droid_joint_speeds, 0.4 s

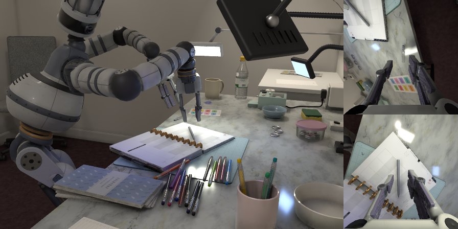R joints 128 81 95 110 -85 -96 140, 397 -386 79, 15 5 -99, 93 -34 13, 35. L joints 139 -2 78 88 -85 -56 117, 434 -168 76, 28 -37 -88, -35 82 -45, 40. Torso joints 344. Camera -156 -1405 432, 41 87 -29, 91 -42 0

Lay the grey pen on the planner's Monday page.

[0.08, 0.17, 0.07, 0.11, 0.04, 0.16, -0.04, 0.67, 0.11, 0.18, -0.05, 0.38, -0.34, 0.23, 0.39, 0.67, 0.000]
